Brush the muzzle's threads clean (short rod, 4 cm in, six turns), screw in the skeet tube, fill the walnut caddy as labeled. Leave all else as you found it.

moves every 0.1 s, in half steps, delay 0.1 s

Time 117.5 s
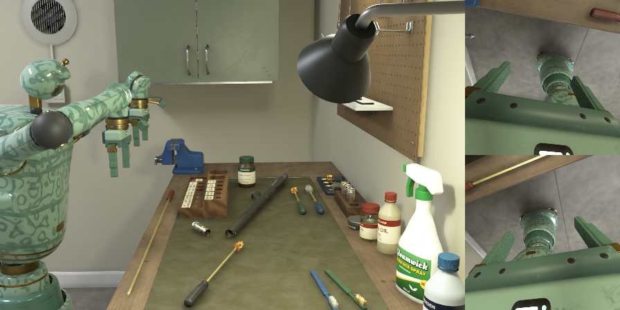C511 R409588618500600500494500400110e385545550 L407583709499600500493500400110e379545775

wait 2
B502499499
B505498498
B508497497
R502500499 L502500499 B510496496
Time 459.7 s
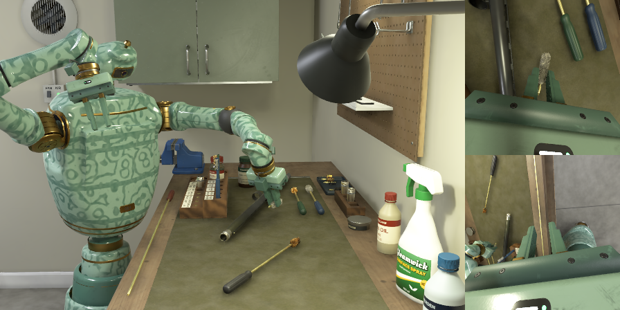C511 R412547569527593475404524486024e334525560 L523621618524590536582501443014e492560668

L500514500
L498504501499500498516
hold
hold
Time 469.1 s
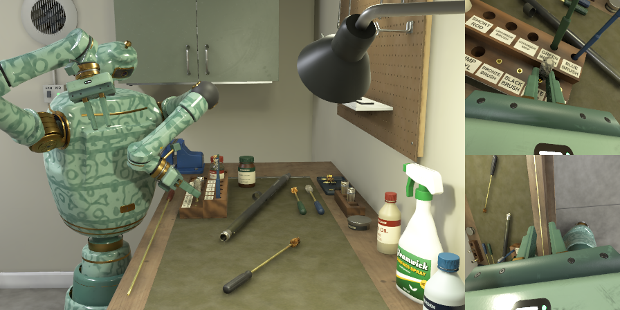C511 R412547569527593475404524486024e334525560 L465611632576562520526500403014e472534655

hold
L497500502
L496500501
L496500498
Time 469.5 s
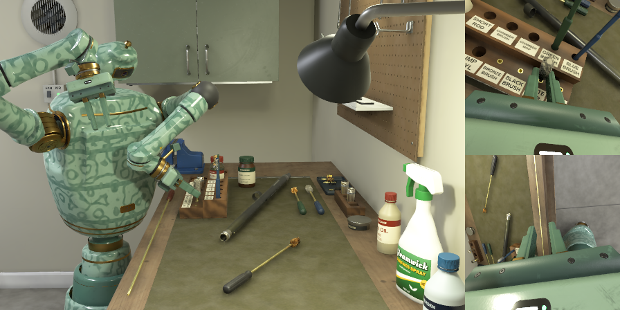C511 R412547569527593475404524486024e334525560 L464611632576561520526500403014e471534655

L498500497
L499500496
L500500497
L503500500
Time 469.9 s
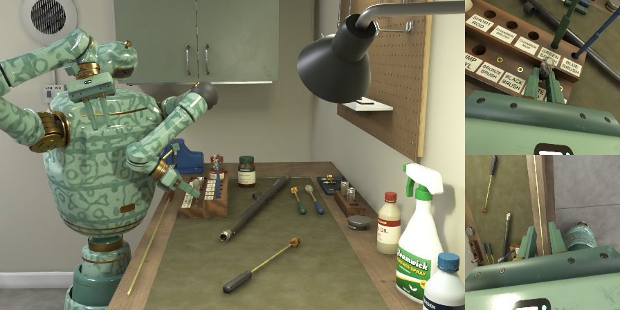C511 R412547569527593475404524486024e334525560 L464611631576562520526500403014e471535655

L503500500
L504500502
L502502503
L500506503
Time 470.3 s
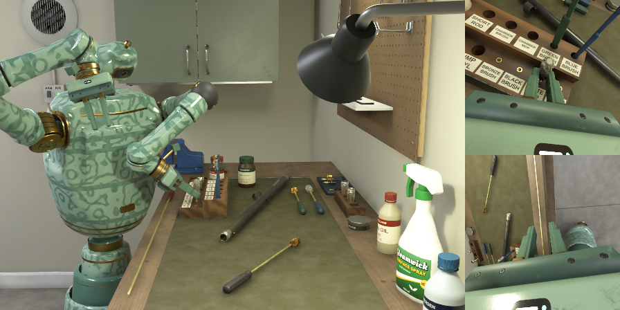C511 R411547569527593475404524486024e334525560 L464611631576562520526500403014e471535655

hold
hold
hold
L498504501
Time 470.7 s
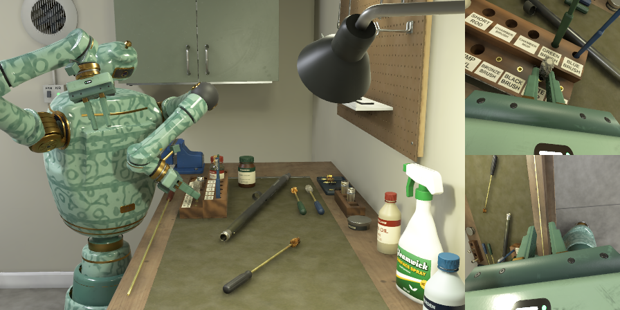C511 R412547569527593475404524486024e334525560 L464612631576562520526500403014e471535654

L500508503
hold
L500500500500500500512
L500500500
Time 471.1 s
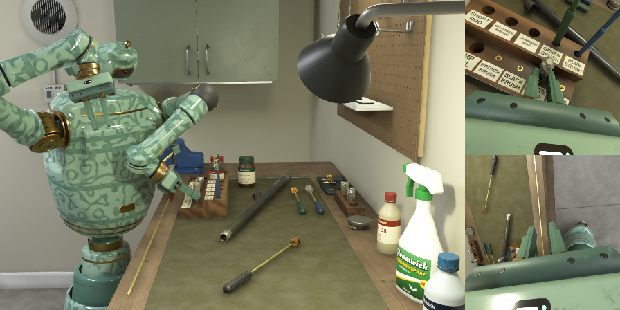C511 R412547569527593475404524486024e334525560 L464613631576562520526500403027e471536654

hold
hold
hold
hold
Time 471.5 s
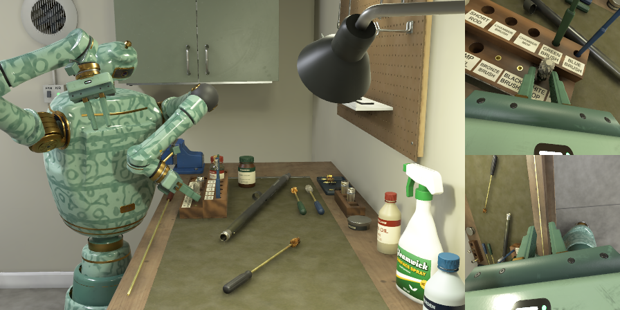C511 R412547569527593475404524486024e334525560 L464613631576562520526500403026e471536654

hold
L492492499
L482484496
L470476493
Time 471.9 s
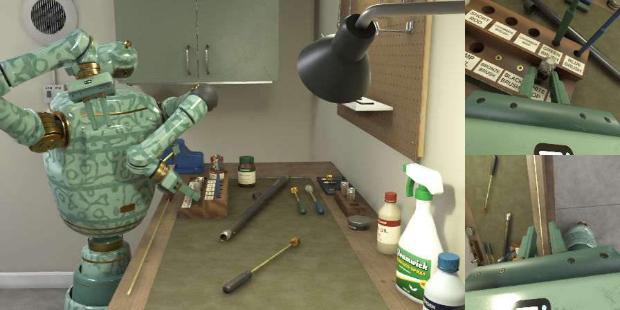C511 R412547569527593475404524486024e334525560 L463612631576562520526500403026e470535654

L464466495
L468440507500500503500e490462510
L480418520500500507512e511444532
L511412539498500511500
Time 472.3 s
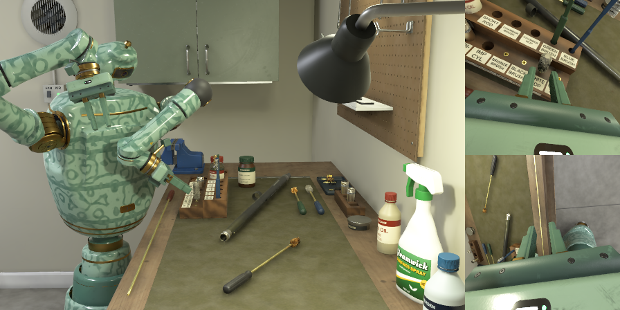C511 R412547568527593475404524486024e334524560 L457602631575563520526500403026e468527656

L542416556498500514500
L562426564497498520500
L570438565497496522500
L574448567496496525500e584482637
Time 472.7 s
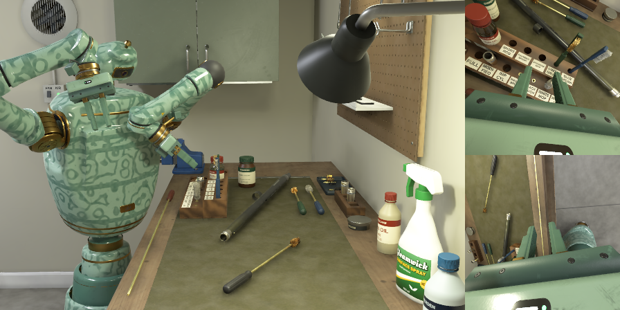C511 R412547569527593475404524486024e334525560 L466585643567572518526501403038e483515679

L579456566497496530500e577498647
L586464568498494531500e564510654
L587470567497494532500e546520650
L589476566498496531500e533530642
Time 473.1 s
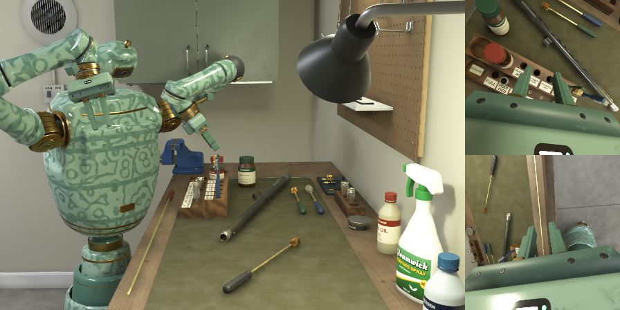C511 R412547569527593475404524486024e334525560 L483576657548586518528504404038e496517711

L592482564499498528500
L596490563499500526500
L598496562499504518500
L602502561498506511500
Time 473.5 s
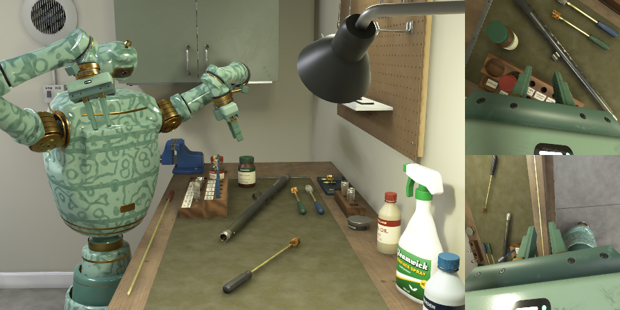C511 R412547569527593475404524486024e334525560 L503573670529594516528508404038e498524735

L606506559499510506500
L607512557500512497500
L611520555498514491500e500548547
L608526552498516487500
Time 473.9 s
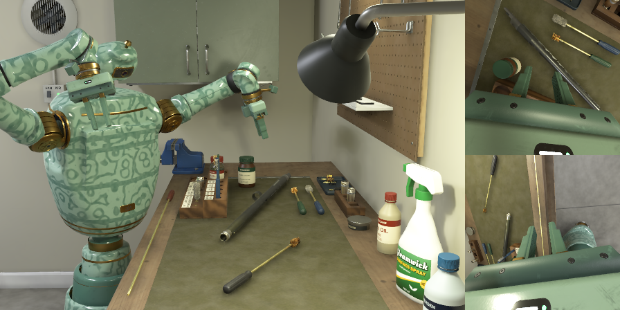C511 R412547569527593475404524486024e334525560 L525574682528595512520507402038e497533748

L610532551498516484500
L609536549498514484500
L606542546498514487500
L605550544497512490500
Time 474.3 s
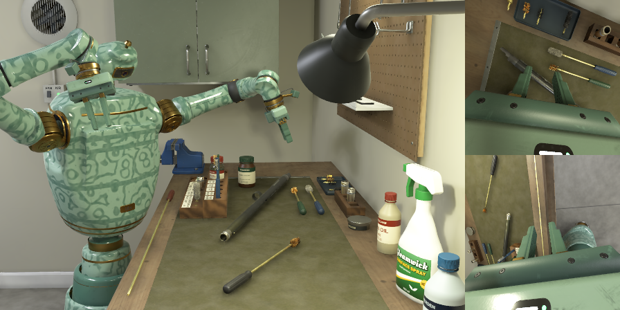C511 R412547569527593475404524486024e334525560 L548581692537593506509503400038e497542755

L601556542497510490500
L595564537498508491500
L587570533498508494500
L569570526499506498500
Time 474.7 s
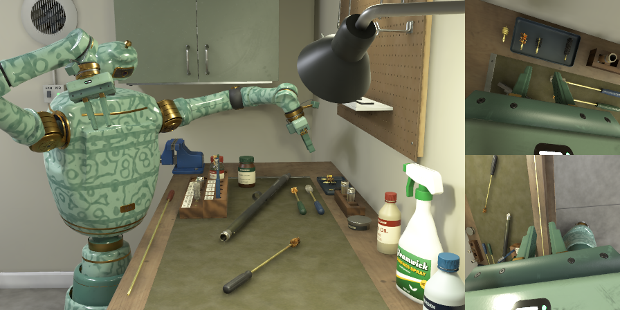C511 R412547569527593475404524486024e334525560 L569593700542591502502501400038e498547755

L549564519
L524538509
hold
L500502503
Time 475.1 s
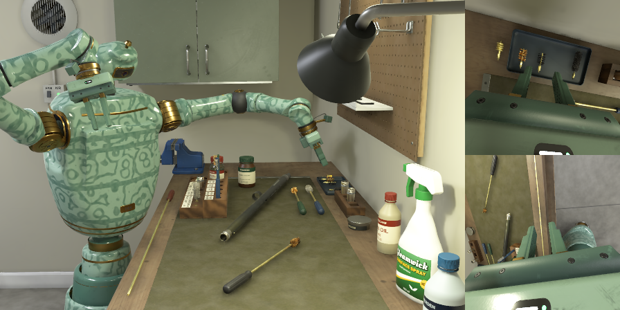C511 R412547569527593475404524486024e334525560 L577604703542591500500500400038e500549752

hold
hold
L500500500
L500500500
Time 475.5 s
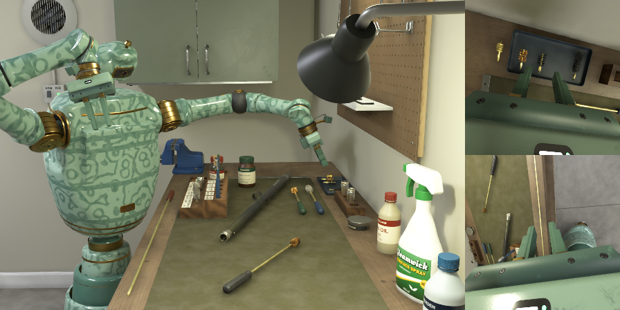C511 R412547569527593475404524486024e334525560 L577604704543591500500500400038e500550752

hold
L500500500
hold
hold
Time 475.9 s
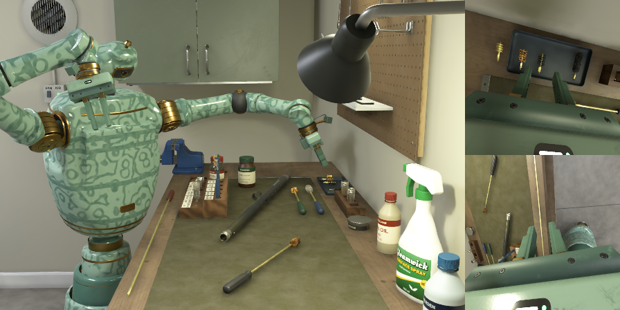C511 R412547569527593475404524486024e334525560 L577605703543590500500500400038e500550752

hold
hold
L516530501500504500500
L531560502
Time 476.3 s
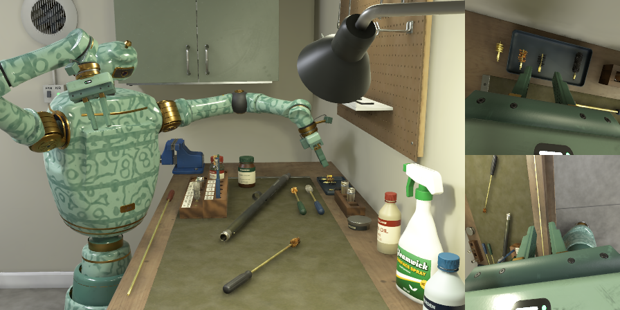C511 R412547569527593475404524486024e334525560 L578605703543590500500500400038e500550751

L534568502500502500500
L530560500500502500500
L520542500
L513528500
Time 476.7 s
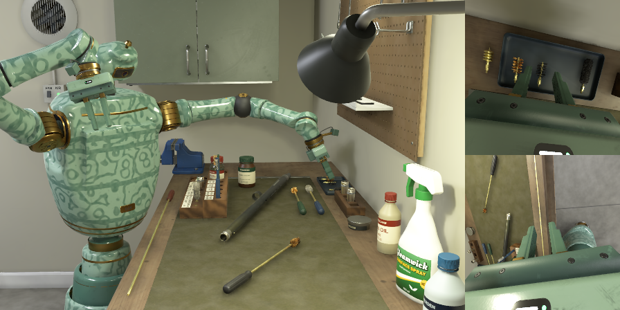C511 R412547569527593475404524486024e334525560 L585619703542591499498500400038e503554745

L507516500
L504510499
L503504500
hold
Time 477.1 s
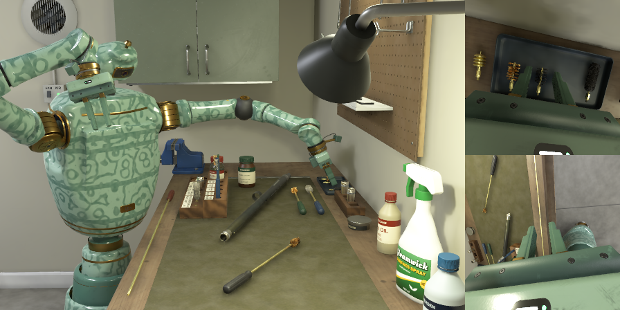C511 R412547569527593475404524486024e334525560 L586623703542591499498500400038e504555743

hold
L498498501500500500462
hold
hold
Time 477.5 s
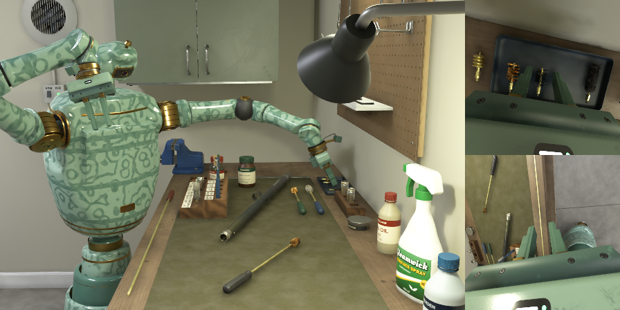C511 R412547569527593475404524486024e334525560 L586623703542591499498500400019e504555743

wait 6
L498498501
hold
hold
L500488500
L499476498
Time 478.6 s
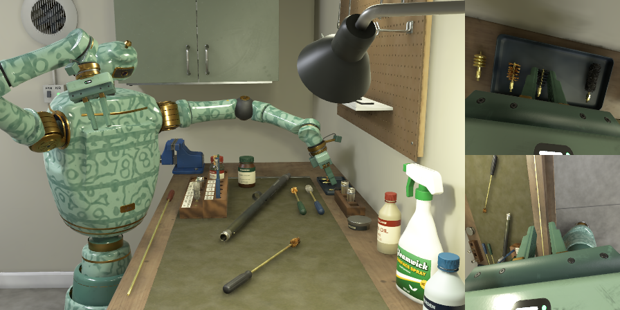C511 R412547569527593475404524486024e334525560 L586622703542591499498500400019e504555743

L491462492500498500500
L480454480500492500500
L461456451500486500500e500472493
L444466424500480500500e503472478
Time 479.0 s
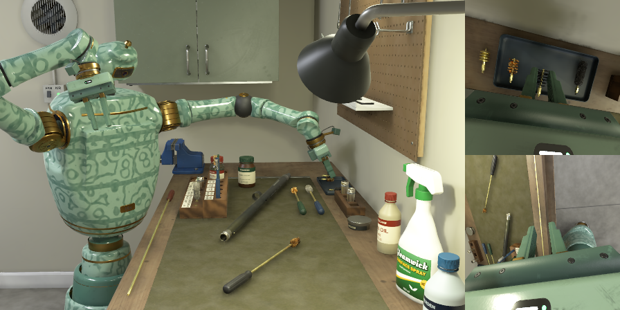C511 R412547569527593475404524486024e334525560 L580612696542591502505500400019e504551744

L434476412500476500500e509470461
L434486412498472501500
L432490411498468501500
L432492411498466501500
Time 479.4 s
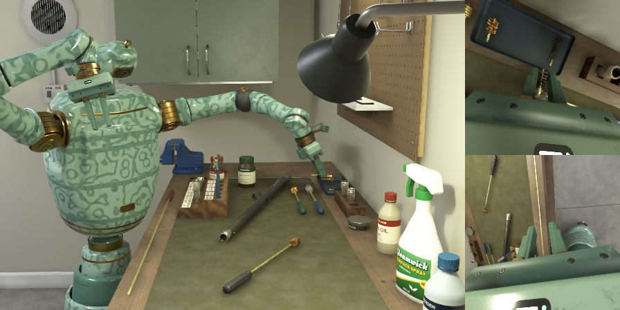C511 R412547569527593475404524486024e334525560 L568609679541591510524500403019e506545733

L430494410498464501500
L432496411498462501500
L430498410498460501500
L432500411500460500500
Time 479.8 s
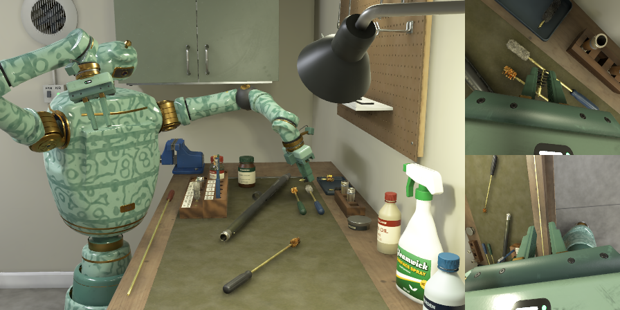C511 R412547569527593475404524486024e334524560 L553609659537591521550499414019e507542714

L430504412500462500500
L430504410498466501500
L430506410498470501500
L432508411500472500500
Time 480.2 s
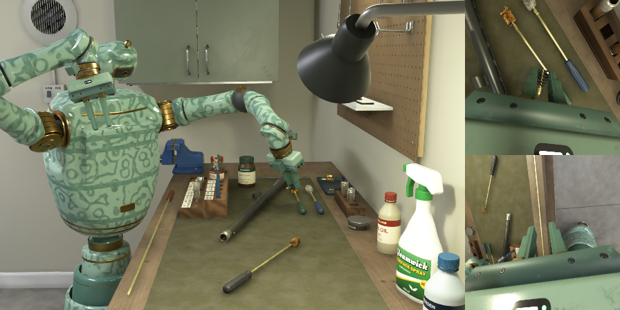C511 R412547569527593475404524486024e334524560 L538610639529591530571500430019e503543692

L434514412500476500500
L438522416499480498500
L456538441499486498500
L477550469500492500500
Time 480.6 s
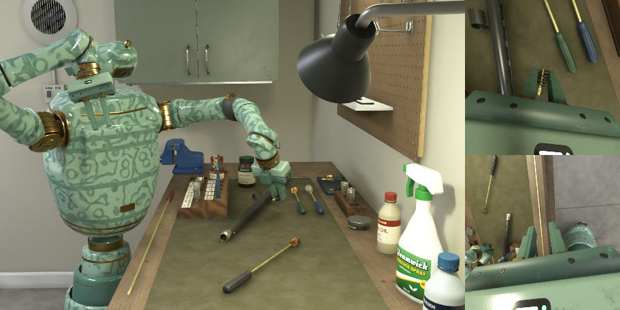C511 R412547568527593475404524486024e334524560 L525617622524591535582500442019e494549672

L493544490
L499530498
L501514502
L501502502499500498516
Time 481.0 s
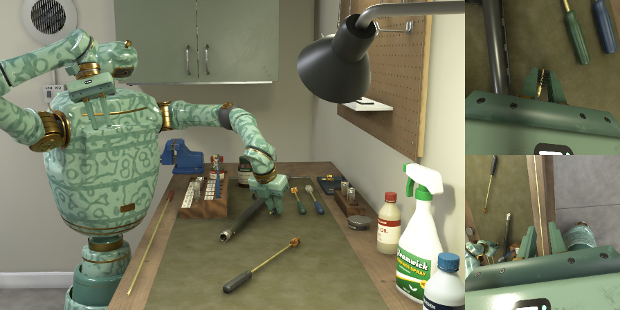C511 R412547569527593475404524486024e334525560 L525623621524591535582500443024e492554670

hold
hold
hold
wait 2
L497490500
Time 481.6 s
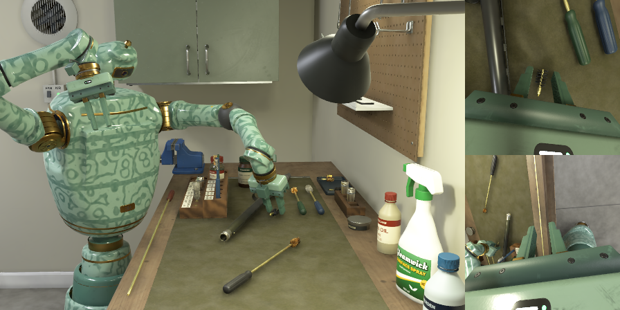C511 R412547569527593475404524486024e334525560 L525623621524591535582500443035e492554670

L496478498
L494464495498500501500
L494458499496500505503
L493456525485502516500
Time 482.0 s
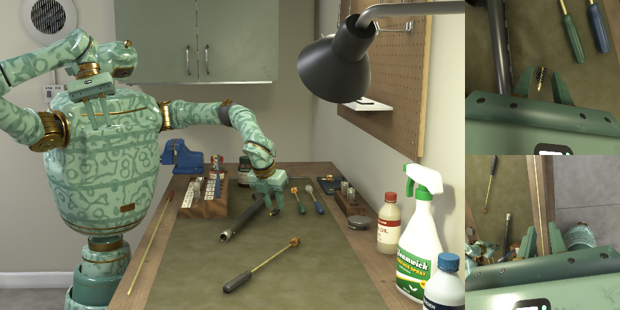C511 R412547568527593475404524486024e334525560 L524615621522592532582500443038e493549671

L493458550471504531500
L494462562463504540500
L496472558459506543500
L499478548457506539500
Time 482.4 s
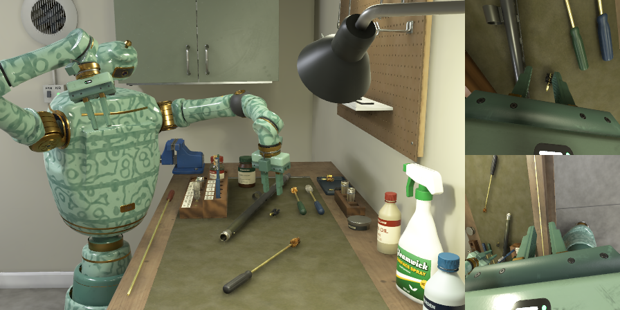C511 R412547569527593475404524486024e334525560 L523608631499600509579506439038e505546697

L504482539455504536500
L512482536452498536500
L520484527452494533500
L531492502450490530500
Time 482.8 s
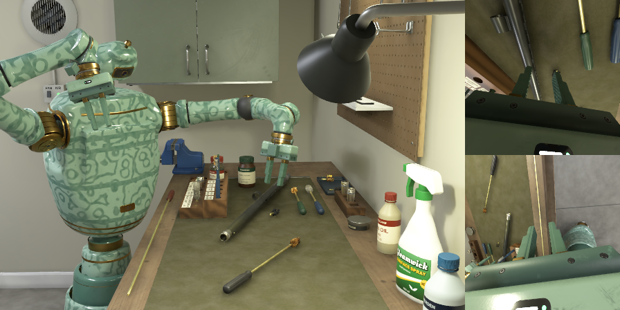C511 R412547569527593475404524486024e334525560 L526604638473591469579502438038e508553719

L538504477451490529500
L529520461459492525500
L513530458468494521500
L503522473482496513500
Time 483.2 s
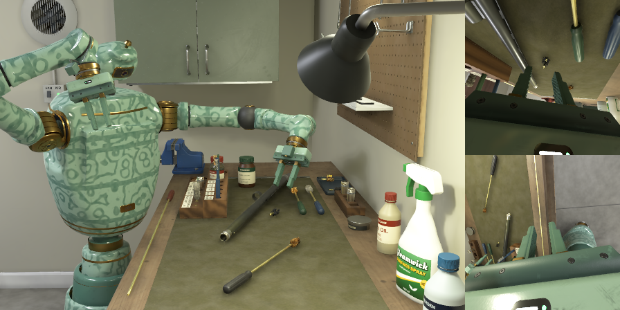C511 R412547569527593475404524486024e334525560 L531608631461573444582500443038e508564720

L498508491494498505500
hold
hold
L483522478
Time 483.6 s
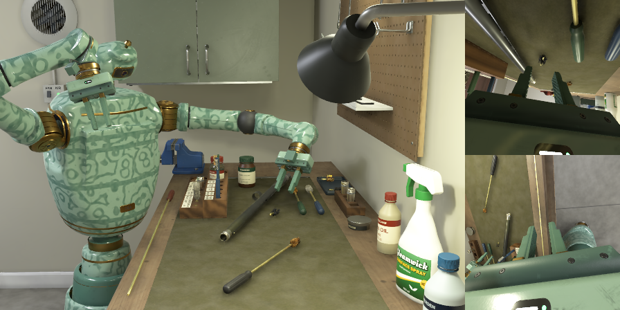C511 R412547569527593475404524486024e334525560 L531609630461572443583500444038e508565719

L468546457500498500500
L464552452
L470546460
L479536471
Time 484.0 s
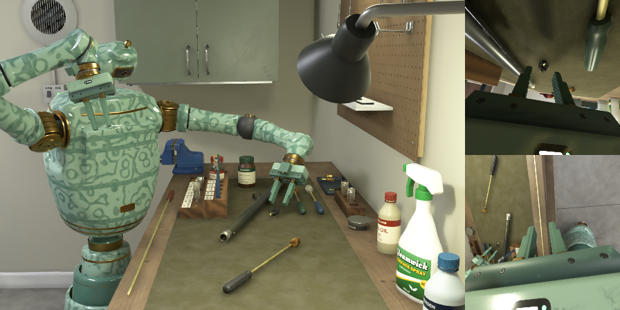C511 R412547569527593475404524486024e334525560 L525619621461572443583500444038e508571714

L487524482
L492512489
L495508494
hold
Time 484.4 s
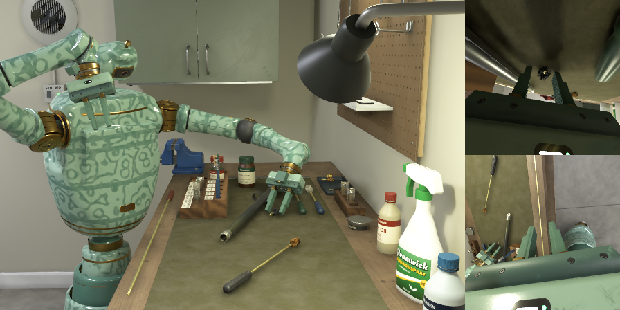C511 R412547569527593475404524486024e334525560 L523623618461572442583500444038e507573712

hold
L500500500500500500462
hold
hold
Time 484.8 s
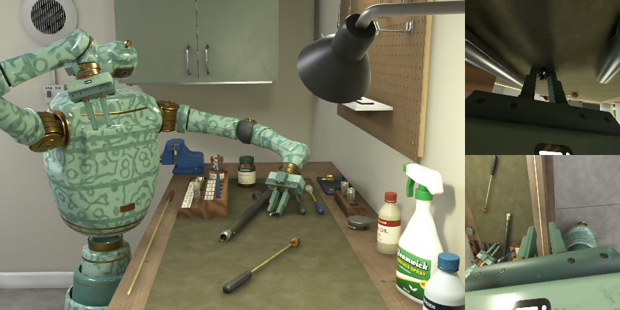C511 R412547569527593475404524486024e334525560 L523623618461572442583500444019e507573712

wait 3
L498488501
L498474501500500497500
L496452505504502492500
L490432513510506487500
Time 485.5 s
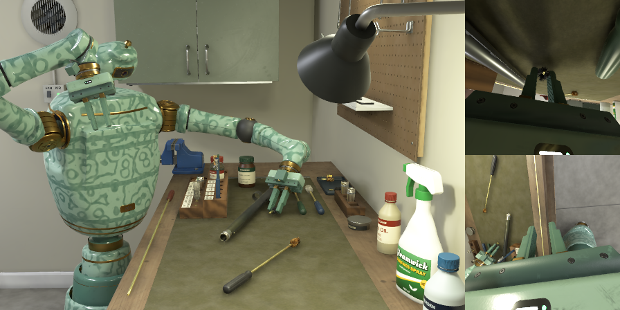C511 R412547569527593475404524486024e334525560 L523619618462573443583499444019e508570713

L474418532519510476500
L454414549525514467500
L441422561533516461500
L432436566538518454500
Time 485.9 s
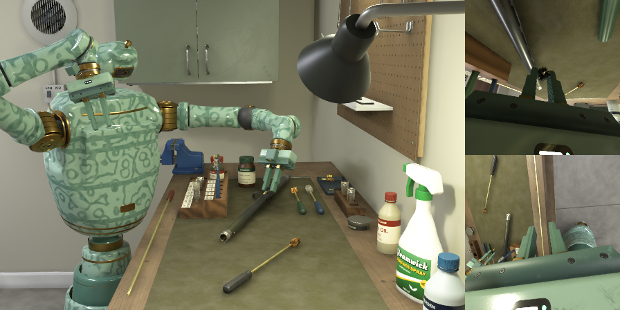C511 R412547569527593475404524486024e334525560 L516602626474587458577492437019e508555720

L428450561540518453500
L428460554539518451500
L427468546537520450500
L424472542537522450500
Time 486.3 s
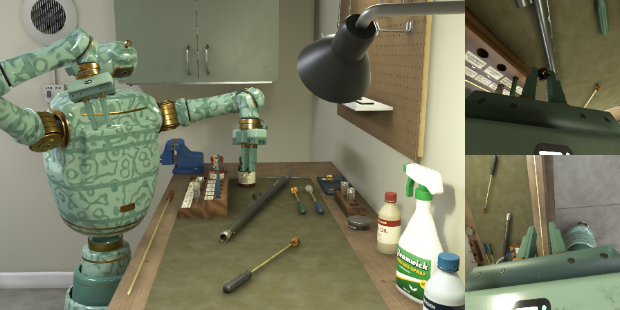C511 R412547569527593475404524486024e334525560 L501592638505599486564486424019e506539717

L421478534537522453500
L412484526537524450500
L404496514536524451500
L395510503535524454500
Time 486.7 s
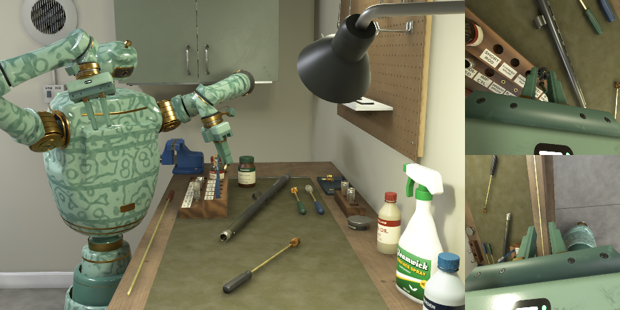C511 R412547569527593475404524486024e334524560 L483588645540591508544488411019e497522697

L404536489532522459500
L420560480527518465500
L451574484518512477500
L481572494509506488500
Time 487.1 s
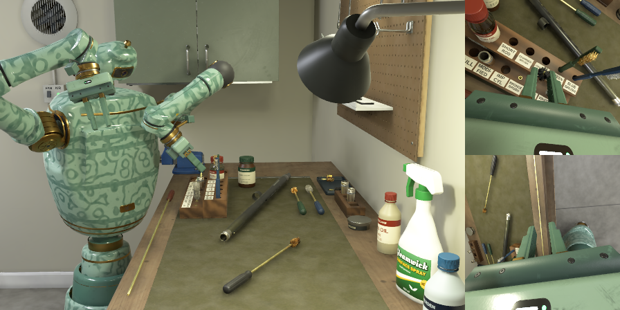C511 R412547569527593475404524486024e334524560 L465597642567572518528498404019e478522667

L498544501502504496500
L501516502
hold
hold
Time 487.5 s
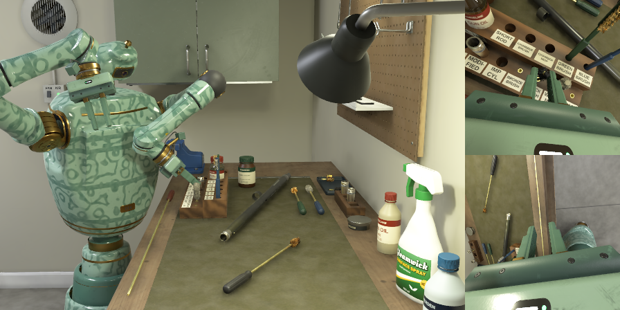C511 R412547569527593475404524486024e334524560 L464605642569570518526499403019e477526663

L501508504
L503520508
L502522506
L501518502
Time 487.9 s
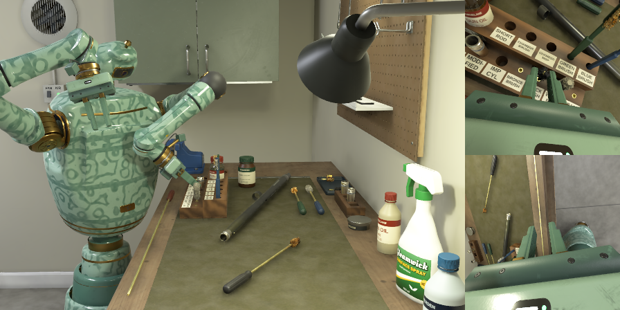C511 R412547569527593475404524486024e334525560 L464608642569570518526500403019e478528663

L502512499
L503506500
hold
L502502503
